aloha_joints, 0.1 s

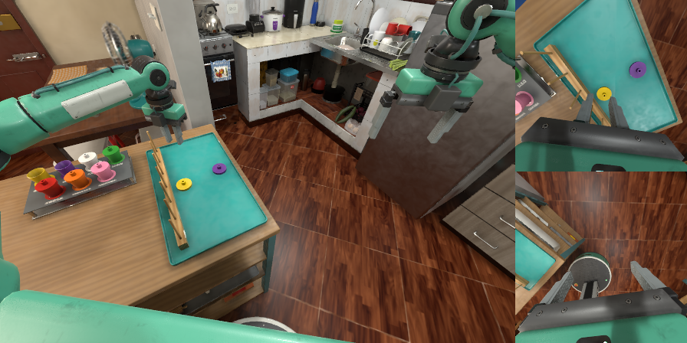R joints 114 51 -92 108 -70 101 -121, 522 -247 325, 0 0 -100, 0 -100 0, 110. L joints 91 53 -86 91 90 -95 30, 632 351 168, -1 1 -100, -13 -99 -1, 30. Torso joints 567. Base. Camera 135 11 579, 68 9 -72, 13 -99 0
[1.583, 0.932, -1.506, 1.589, 1.577, -1.652, 0.530, 0.27, 1.996, 0.888, -1.605, 1.887, -1.222, 1.765, -2.113, 1.00, 0.567, 0.000, 0.000, 0.000]

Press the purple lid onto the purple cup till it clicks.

[1.586, 0.827, -1.524, 1.559, 1.578, -1.633, 0.605, 0.27, 1.997, 0.888, -1.605, 1.886, -1.221, 1.766, -2.113, 1.00, 0.566, 0.000, 0.000, 0.000]
